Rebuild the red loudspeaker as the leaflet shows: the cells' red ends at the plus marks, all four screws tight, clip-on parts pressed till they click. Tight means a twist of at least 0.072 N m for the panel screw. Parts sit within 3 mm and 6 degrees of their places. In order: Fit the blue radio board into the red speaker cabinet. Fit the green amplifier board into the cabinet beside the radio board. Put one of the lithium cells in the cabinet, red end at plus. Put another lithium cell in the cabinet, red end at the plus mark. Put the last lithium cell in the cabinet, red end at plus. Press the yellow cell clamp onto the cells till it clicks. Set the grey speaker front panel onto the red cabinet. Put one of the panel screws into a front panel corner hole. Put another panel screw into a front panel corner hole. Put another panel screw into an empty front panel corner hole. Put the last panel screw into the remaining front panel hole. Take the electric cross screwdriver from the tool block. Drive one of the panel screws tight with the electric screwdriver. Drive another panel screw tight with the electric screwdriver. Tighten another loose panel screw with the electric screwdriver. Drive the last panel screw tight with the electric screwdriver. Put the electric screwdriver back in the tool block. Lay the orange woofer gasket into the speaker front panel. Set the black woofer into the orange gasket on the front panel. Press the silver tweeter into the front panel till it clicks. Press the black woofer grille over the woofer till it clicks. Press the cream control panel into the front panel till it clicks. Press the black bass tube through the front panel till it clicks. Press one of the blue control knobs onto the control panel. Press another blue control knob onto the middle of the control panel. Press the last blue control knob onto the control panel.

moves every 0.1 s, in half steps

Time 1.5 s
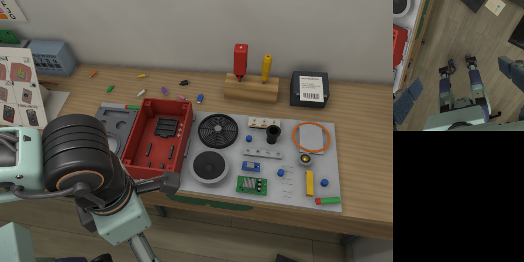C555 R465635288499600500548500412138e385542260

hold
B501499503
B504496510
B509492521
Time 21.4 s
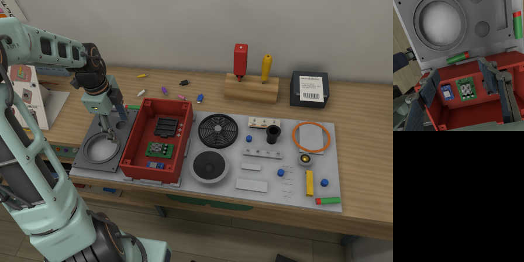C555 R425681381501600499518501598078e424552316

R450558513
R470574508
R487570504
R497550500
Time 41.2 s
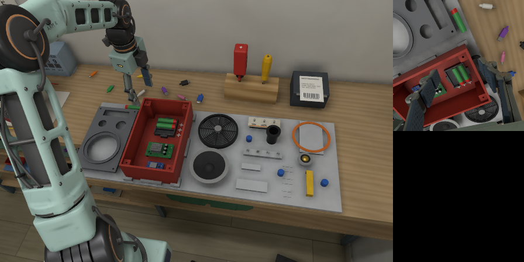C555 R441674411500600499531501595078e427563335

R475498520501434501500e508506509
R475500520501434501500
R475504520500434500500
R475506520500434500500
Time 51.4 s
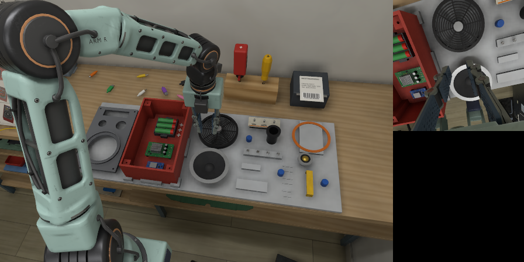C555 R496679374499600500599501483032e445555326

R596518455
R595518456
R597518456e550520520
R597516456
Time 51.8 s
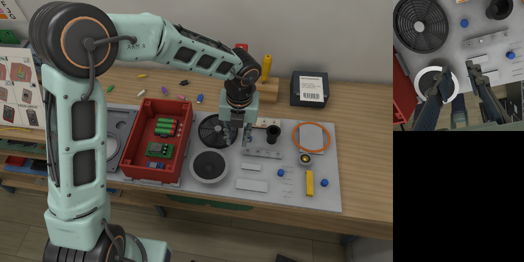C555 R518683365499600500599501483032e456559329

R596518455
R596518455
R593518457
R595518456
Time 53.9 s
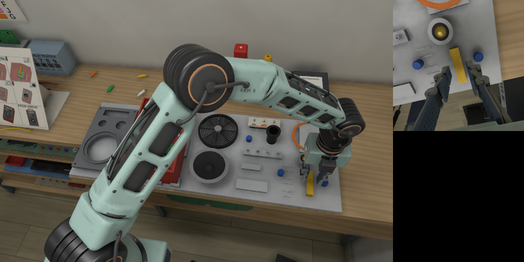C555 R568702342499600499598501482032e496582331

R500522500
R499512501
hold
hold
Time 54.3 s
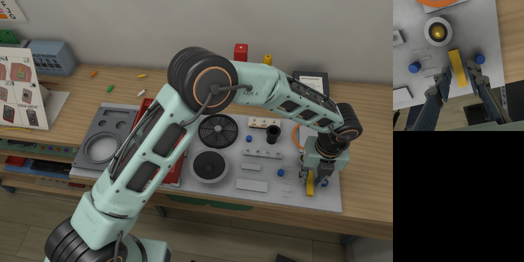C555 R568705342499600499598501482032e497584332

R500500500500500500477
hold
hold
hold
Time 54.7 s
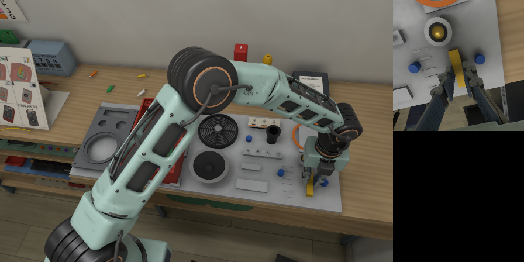C555 R568705342499600499598501482017e497584332

hold
hold
hold
hold
R497474500
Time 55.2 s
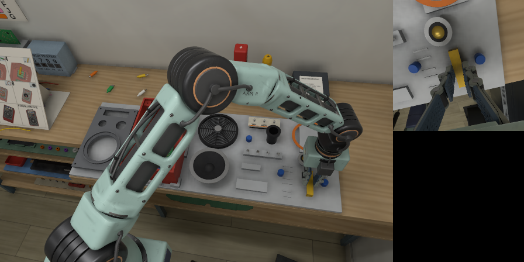C555 R568705342499600499598501482017e497584332

R490446504
R465436518
R439442533e440452508
R420452542e427454511
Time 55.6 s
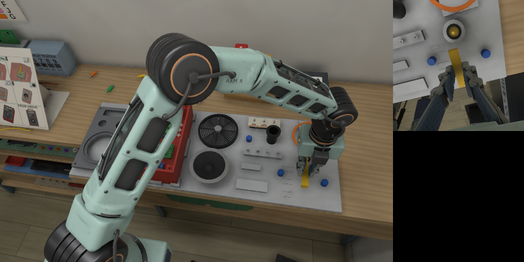C555 R560693345500600500598500482017e488575331

R408462547e427458509
R407472548e430462506
R406478551e433468503
R406482551e436472501
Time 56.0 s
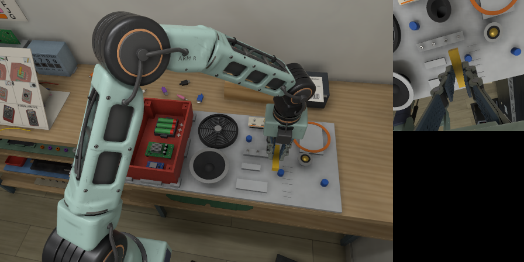C555 R540686356500600499598500482017e471566332

R402484552e435474496
R401484551e437476495
R402484552e438480494
R406482551e445482493
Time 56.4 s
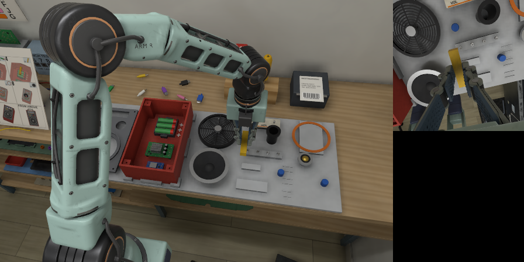C555 R521682366500600499598500482017e457560331

R405484550e447486491
R402484550e449488491
R404484551e451490490
R404484551e454492493
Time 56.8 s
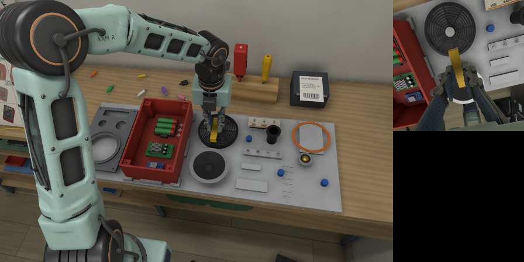C555 R500679376500600499598500482017e445557329

R402486552e455496495
R401490554e457500500
R404500551e460506506
R405516550e461514516
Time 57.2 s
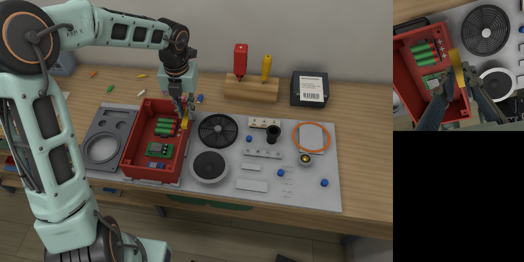C555 R478676388500600499598500482017e435557329

R411532547e463522525
R424558541e468532536
R442576531
R468576518
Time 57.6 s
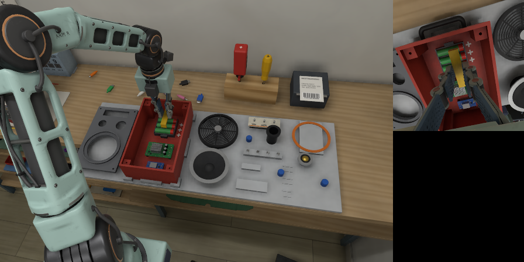C555 R458688398500600498598499482017e427564336

R488558508
R499532501
hold
R499500499
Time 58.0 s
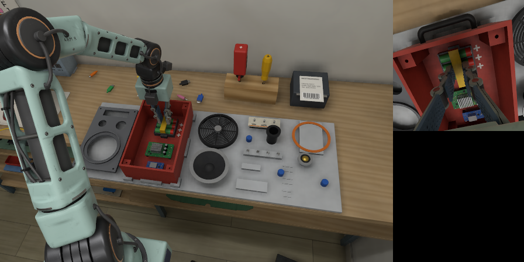C555 R457696399500600499598500482017e427568340

hold
hold
hold
R501504501
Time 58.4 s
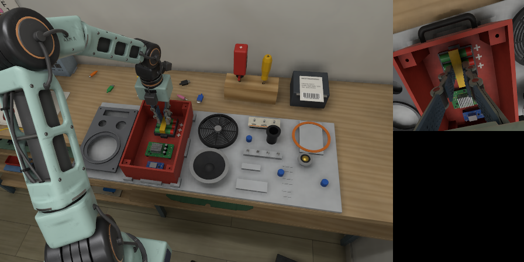C555 R457696399500600499598500482017e427568340

R501510501
R500512500
R500510500
R500510500
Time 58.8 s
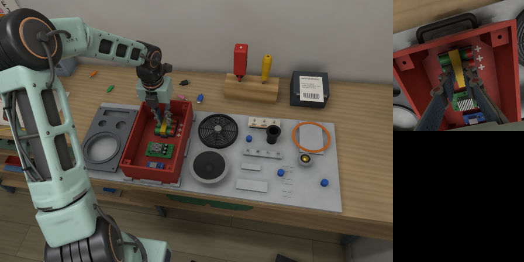C555 R457699399500600499598500482017e427569341

R500510500
R501508499
R500502500
hold
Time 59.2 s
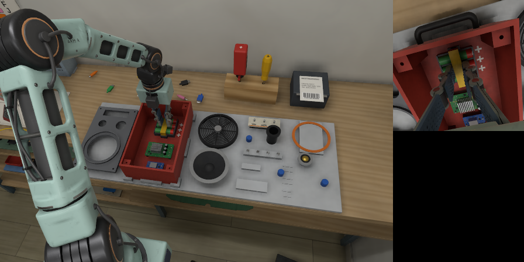C555 R457700399500600499598500482017e428570342

hold
hold
R500504500
R500510500
R500516500
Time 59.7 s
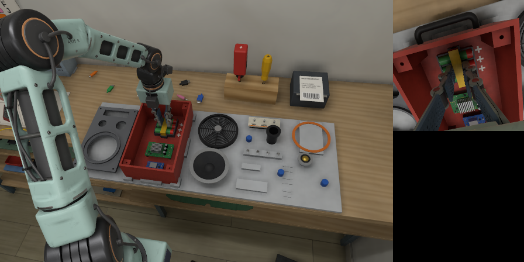C555 R457700399500600499598500482017e428570342

R500522500
R500526500
R500528500
hold
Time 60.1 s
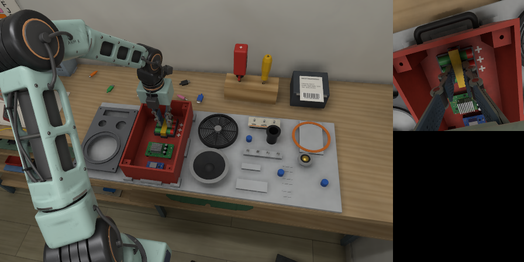C555 R457700399500600499598500482017e428570343

hold
hold
R500518500
R500510500
R500502500
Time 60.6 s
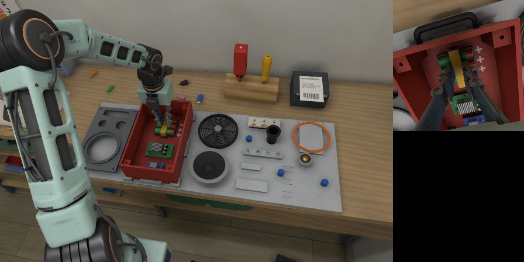C555 R457701399500600499598500482017e428570342

R500496500
R500494500
hold
hold
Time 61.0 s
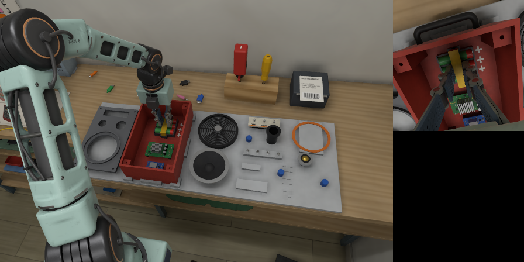C555 R457701399500600499598500482017e428569342

R500494500499500501510
R500494500499500501509
hold
hold
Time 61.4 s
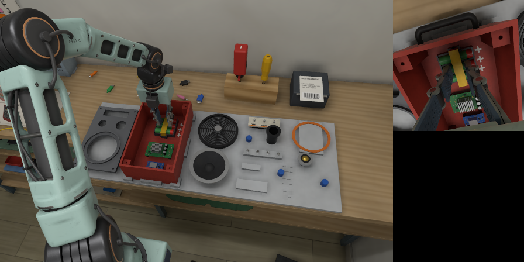C555 R457700399499600499598500482026e428569342

hold
hold
R500476500
R497446500500502500500
R489422499500510500500e481468461
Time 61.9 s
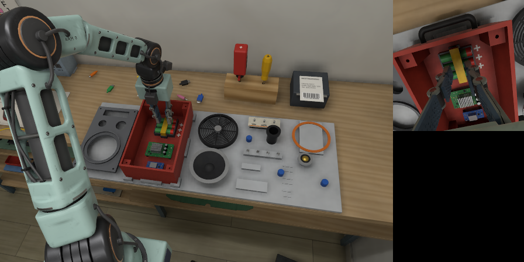C555 R457694399499600499598500481026e428567339

R476414500500522500540
R456426505499538499540
R440446505499552499540
R433472506500560500540
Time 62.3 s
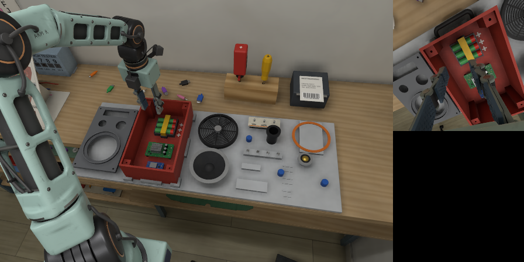C555 R450679399500600499592500461044e421561330

R429492507499564501540
R427508506499564501531
R427516506500566500500
R427520506500566500500e442526498
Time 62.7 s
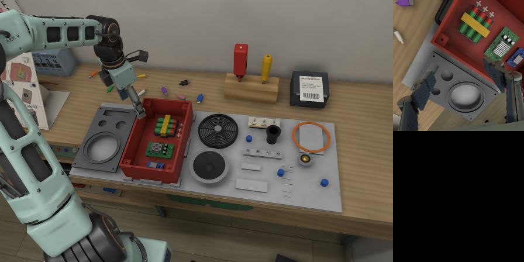C555 R432679400500600499558499418095e411564328

R429524507500564500500
R429532504500564500500
R429538504500564500500
R430546506500562500500
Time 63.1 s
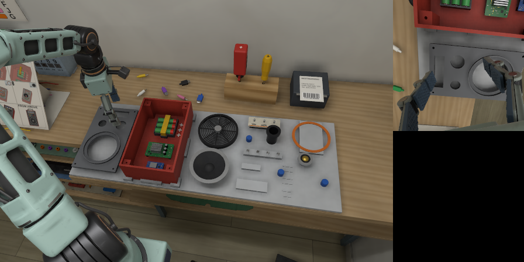C555 R417685401500600499512499401095e398571328

R436556506500556500500
R459556502501536501500
R482548500501518501500
R496526501
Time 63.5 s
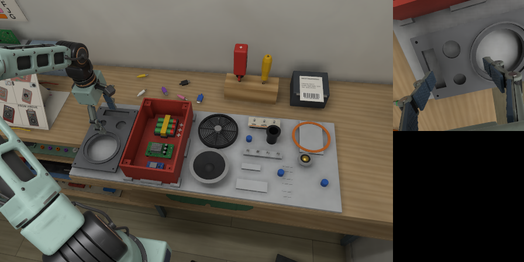C555 R407697402500600499482499402095e390579330

R499508501
hold
hold
R500516500
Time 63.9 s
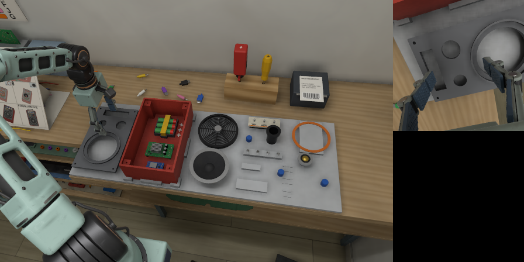C555 R407698402500600499482499402095e390579331

R500532500e490520509
R500534500e490520509
R500526500
R500514500
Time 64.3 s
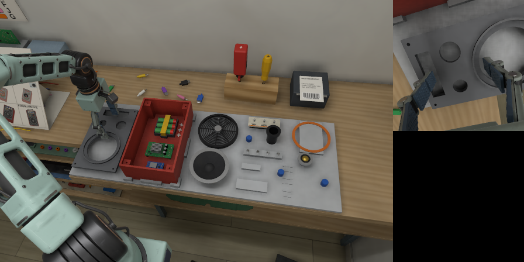C555 R407704402500600499482499402095e389583333

hold
hold
R501500499500500500478
hold
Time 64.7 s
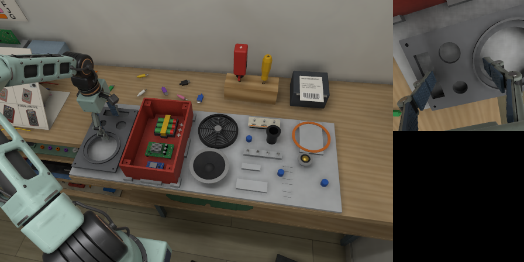C555 R407705402500600499482499402093e389583333

hold
hold
hold
hold
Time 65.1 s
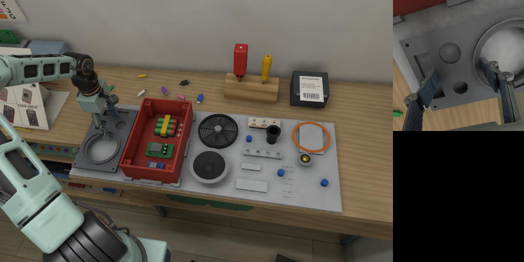C555 R407705402500600499482499402081e389583333

hold
hold
R500472500
R503440500
R509414498500500500500
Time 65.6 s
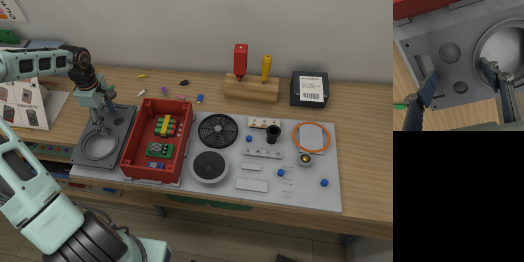C555 R407696402500600500482500402081e390580331

R520408495
R546416491
R573436486
R592460483e537472496
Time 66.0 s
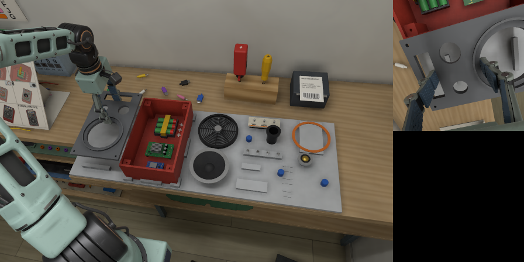C555 R419680400500600500482500402081e396570325

R600476480e537478505
R599490482e539484511
R604496482e542488517
R603506480e543492521
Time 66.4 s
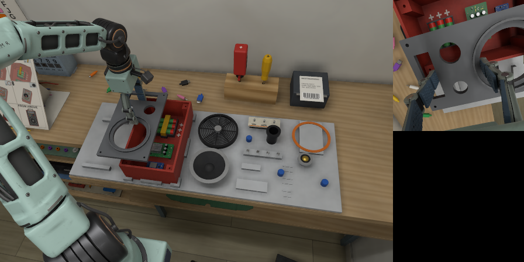C555 R442678396499600500482500402081e405565327

R594512483e540498524
R570522486e528506526
R546528491e516510524
R520520495
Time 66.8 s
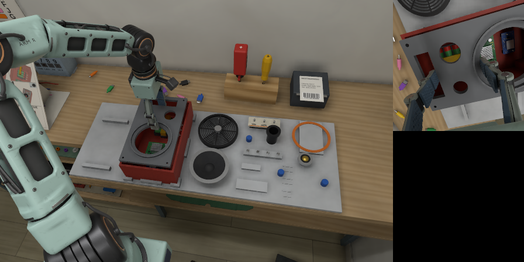C555 R456683393500600499482499402081e412566333

hold
hold
hold
hold
R500504500499500501500
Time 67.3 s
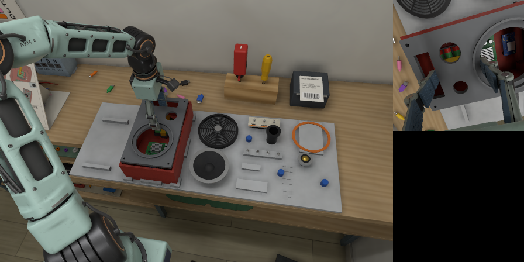C555 R456683393500600500482500402081e412566333

R500508500
R500510500
R500508500
R500510500
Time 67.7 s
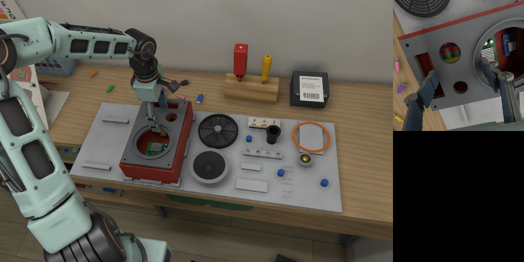C555 R456686393499600499482499402081e413567334

R500512500
R499514499
R499514499
hold
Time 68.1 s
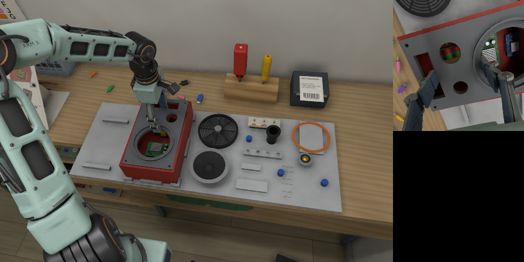C555 R456687393500600501482501402082e413567334

hold
R499504499
R499496499
R499488499
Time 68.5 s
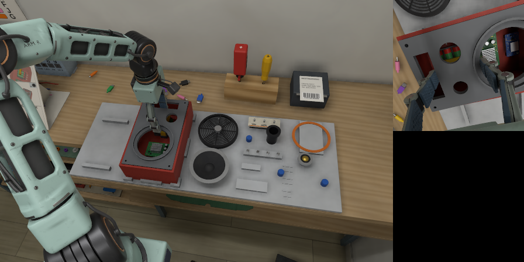C555 R456686393500600500482500402081e413567334

R500484500
R500486500
hold
hold
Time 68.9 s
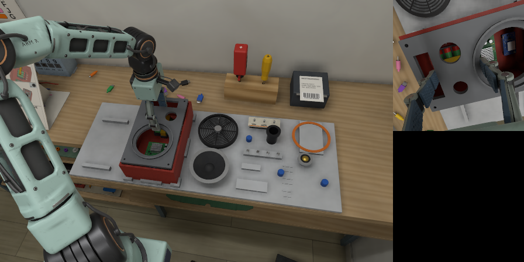C555 R456684393499600499482499402081e413567334

hold
R501502499496500501500
R503506500
R501508501497500500500
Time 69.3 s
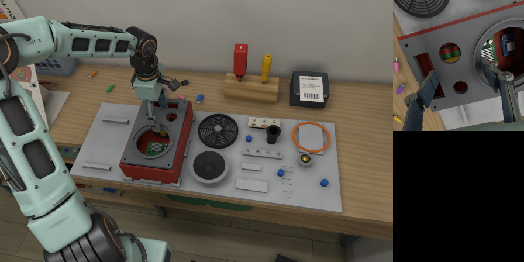C555 R456685393499600497482497402081e413568335

R500506500
R500508500
R500512500
R499512499
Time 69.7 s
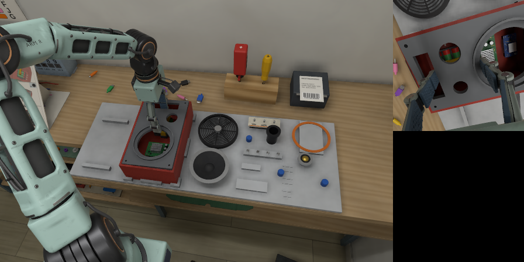C555 R456687393500600497482497402082e412569336

R497512500
hold
hold
R499502501
R499494501
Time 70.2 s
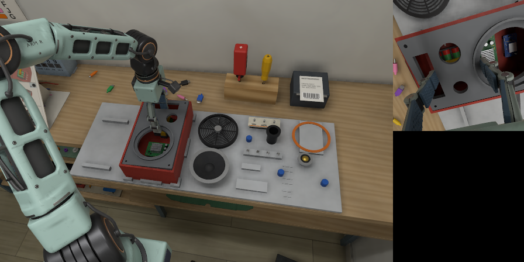C555 R456687393500600497482497402081e413569336

R500486500499500501500
R500480500
hold
hold
